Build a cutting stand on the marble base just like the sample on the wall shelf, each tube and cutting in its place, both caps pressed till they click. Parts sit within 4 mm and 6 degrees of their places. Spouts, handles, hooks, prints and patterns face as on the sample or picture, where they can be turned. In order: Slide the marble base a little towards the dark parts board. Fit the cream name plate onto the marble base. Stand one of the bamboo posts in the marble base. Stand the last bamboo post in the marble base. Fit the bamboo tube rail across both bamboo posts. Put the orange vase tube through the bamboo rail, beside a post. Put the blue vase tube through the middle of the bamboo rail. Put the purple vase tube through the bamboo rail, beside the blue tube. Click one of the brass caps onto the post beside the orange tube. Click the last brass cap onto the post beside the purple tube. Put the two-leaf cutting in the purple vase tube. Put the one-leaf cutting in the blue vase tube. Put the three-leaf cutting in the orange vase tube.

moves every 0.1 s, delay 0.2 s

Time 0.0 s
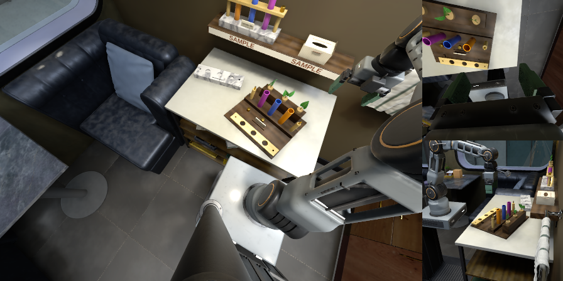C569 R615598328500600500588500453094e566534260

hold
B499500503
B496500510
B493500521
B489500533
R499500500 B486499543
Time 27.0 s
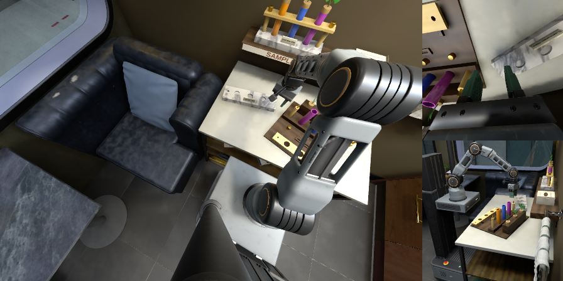C569 R588644354500600500428500569044e568546286

R544490469499515500500
R543490469500515500500
R543490470500514499500
R544490469499515499500
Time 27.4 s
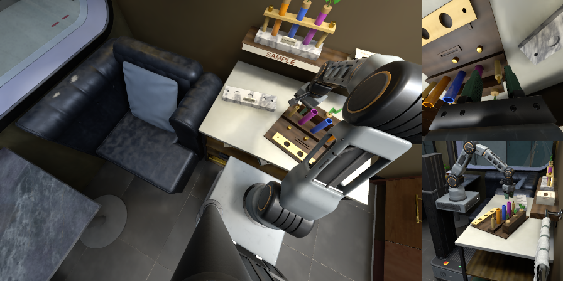C569 R607640341499600500445500583044e574543278

R544490469499515500500
R543490470500514500500
R544490470500514500500
R544491469500514500500
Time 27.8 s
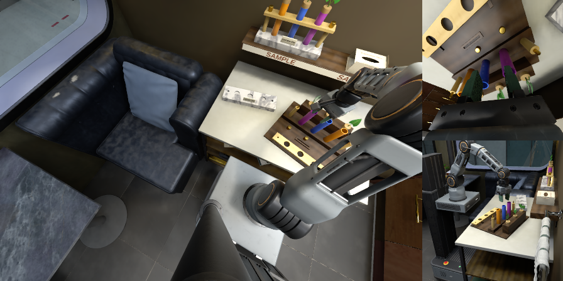C569 R626635328499600500464500593044e579542272

R544494470500514499500
R543499470499515499500
R542505471499516500500
R535513475500517500500
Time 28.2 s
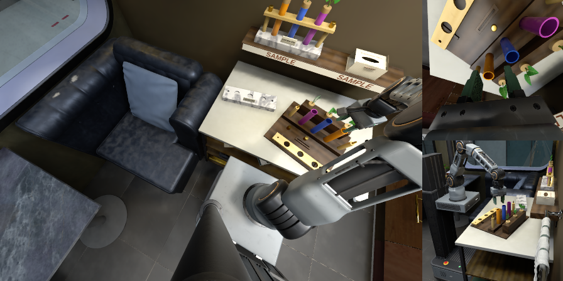C569 R645632315500600501485499599044e587544268

R527520481500517500500
R517525488500516499500
R509526494500513499500
R503516498500508500500
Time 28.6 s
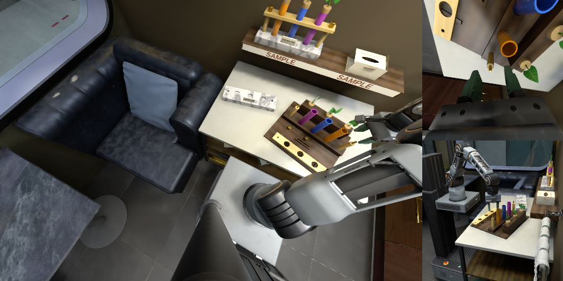C569 R659639305499600500510500599044e596549267

R500505500
hold
hold
R500511500
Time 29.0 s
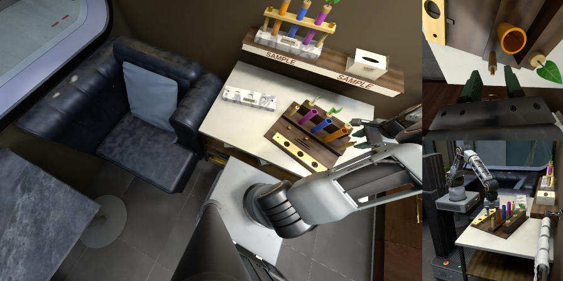C569 R660644304499600500520500598044e597551267

R500522500
R500526500
R500522500
R500512500
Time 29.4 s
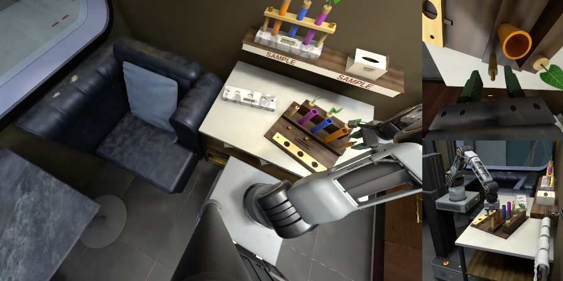C569 R660650304499600500520500598044e600553269

hold
hold
R500500500500500500472
hold
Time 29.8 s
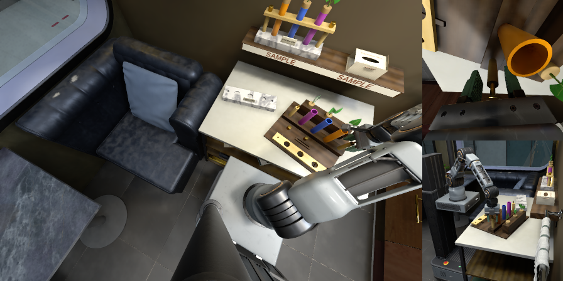C569 R660655304499600500520500598044e601555270

hold
hold
hold
hold
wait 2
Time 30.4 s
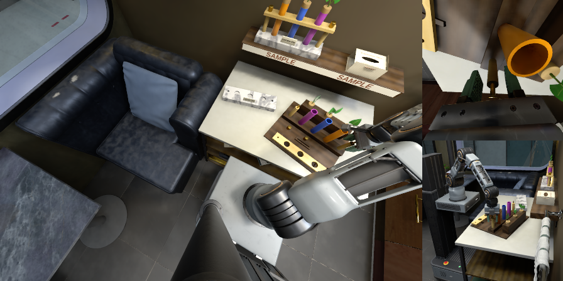C569 R660655304499600500520500598039e601555270

hold
hold
hold
hold
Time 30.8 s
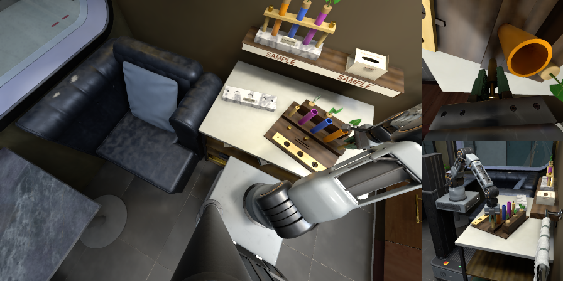C569 R660655304499600500520500598019e601555270

R500484500500500500495
R498468500500501500500
R491464496500507500500
R481471493500514500500
R470478501500517500500
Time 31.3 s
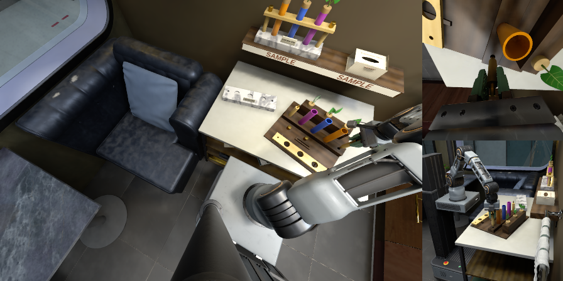C569 R659645304500600500524500597018e597550267

R460484512499518500500
R455491522499516500500
R453496528500514501500
R454500531500513501500
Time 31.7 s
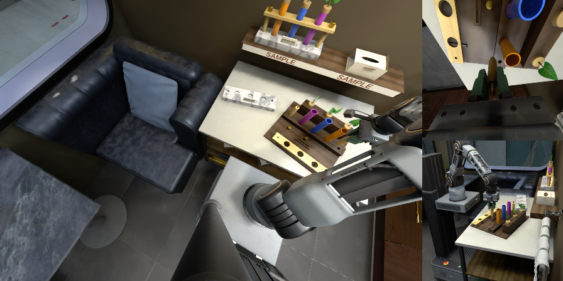C569 R643637308500600500548500588018e585542265

R454502534500513501500
R455503534501514500500
R456503534501514500500
R456503533500514501500
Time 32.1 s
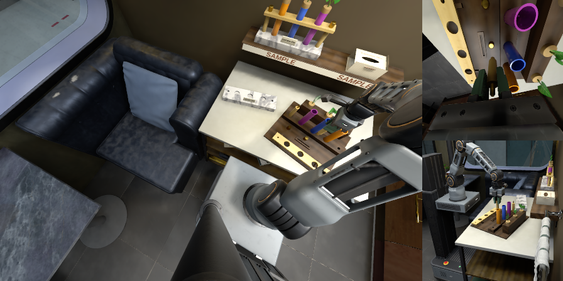C569 R623638321500600500565500576018e577540269

R456504534500514501500
R456504534501514500500
R455503535501515500500
R456503534500515501500
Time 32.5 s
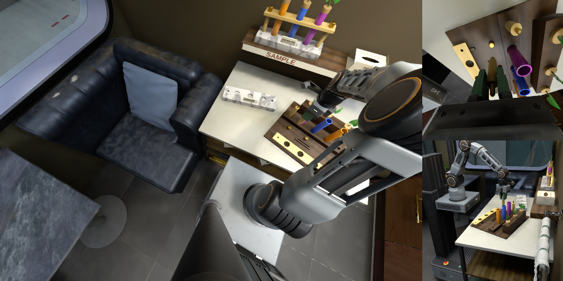C569 R604639336500600500579500561018e570541275

R456504534500515501500
R456504534500514500500
R456503534501514500500
R455503535501515500500
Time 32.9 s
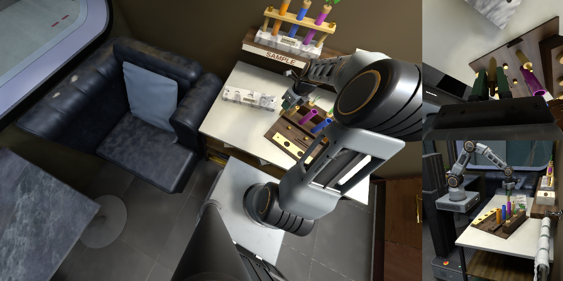C569 R585640350500600499591500542018e565544282

R456503534500515501500
R456503534500514501500
R456504534501514500500
R456504534501514500500
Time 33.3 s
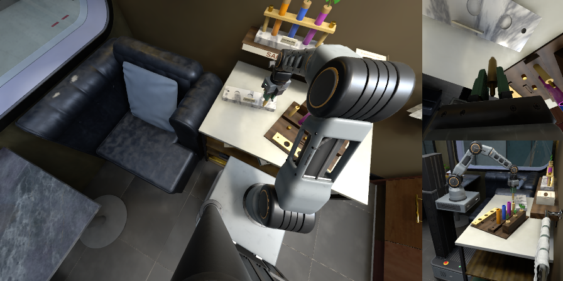C569 R565642365500600499598500522018e558549292

R455503534500513501500
R456504534500512501500
R456505534501511500500
R457508533501512500500
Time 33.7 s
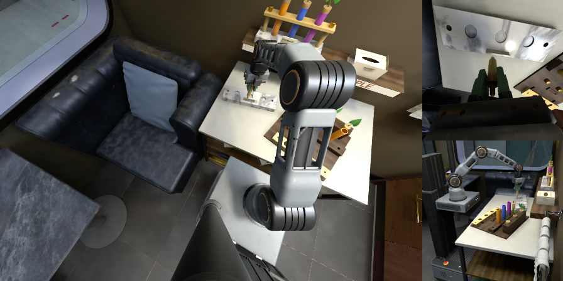C569 R546643379500600499600500502018e550559302

R458510532501514500500
R468514525500516500500
R478515517500516500500
R490510509501510501500
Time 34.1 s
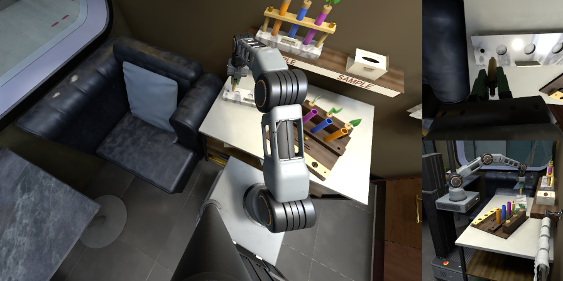C569 R529648392500600499598499482018e542575311

hold
hold
R500500500500500500500
R500500500
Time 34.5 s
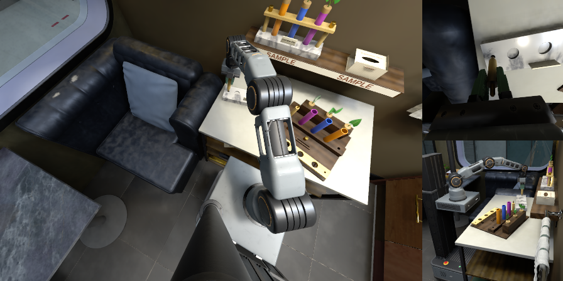C569 R526650394500600500596500473018e540580313

R500500499500500500492
R501502500
R501506500
R500512500
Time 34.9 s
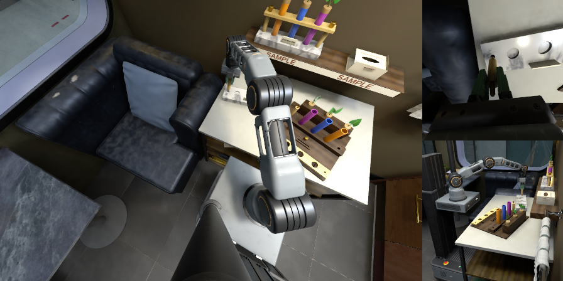C569 R526651394500600500596500473018e540580313

R500517499
R500522499
R500528499
R500527499
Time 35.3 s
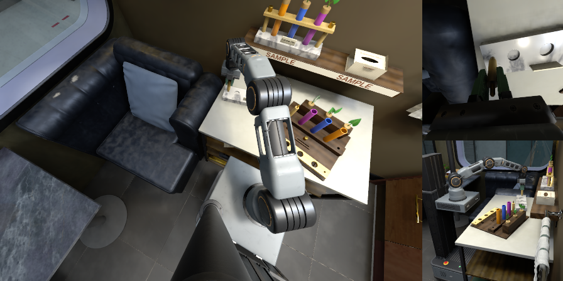C568 R526653395499600501596501473018e540581314

hold
hold
R500517499
hold
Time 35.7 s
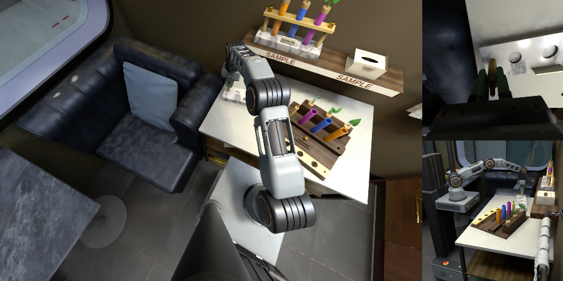C568 R526656395500600501596501473018e540582315

hold
R500520499
R500523499
hold
R500522499
hold
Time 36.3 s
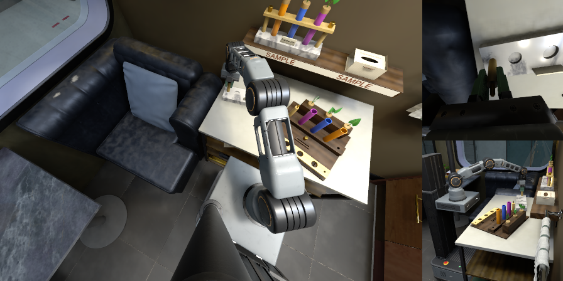C568 R526656395500600501596501473018e540582315

hold
R500516499
R500511499
R500506500
R500501500499500500511
R500500500
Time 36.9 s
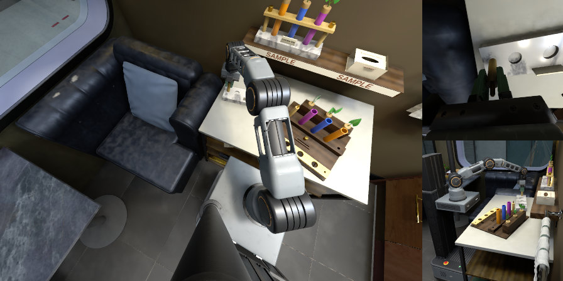C568 R526656394500600501596501473018e540582314

hold
hold
hold
hold
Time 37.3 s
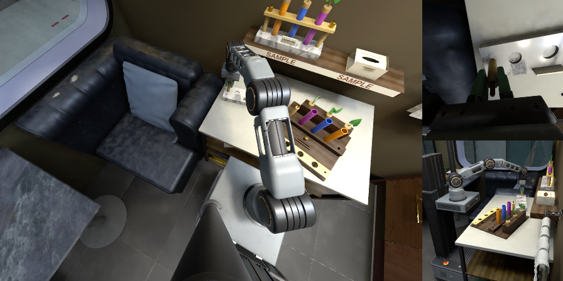C569 R526656394500600500596500473029e540582314

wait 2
R500484500
R501467499500501500515
R508456495500504500500
R518457490499508500500
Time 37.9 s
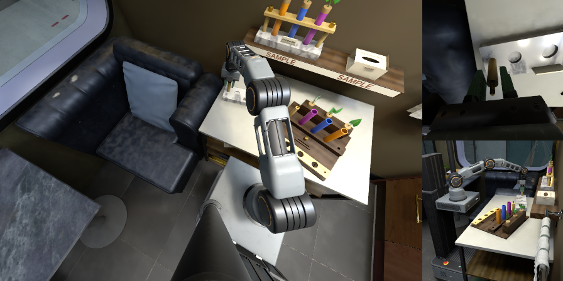C569 R526651394500600500596501473029e541579313

R532465485500510500500
R542477479500509500500
R548488475499508500500
R549496475499507500500
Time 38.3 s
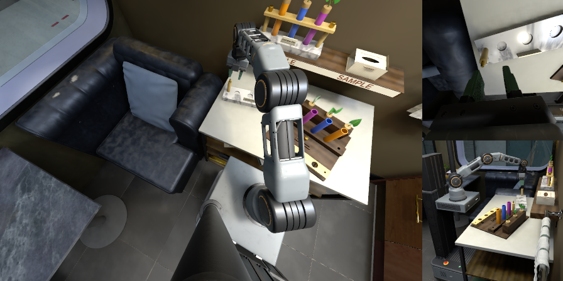C569 R536635389500600500592501462044e547565306

R549501475500506499500
R550504474500506499500
R549505474500506500500
R550505475499507500500
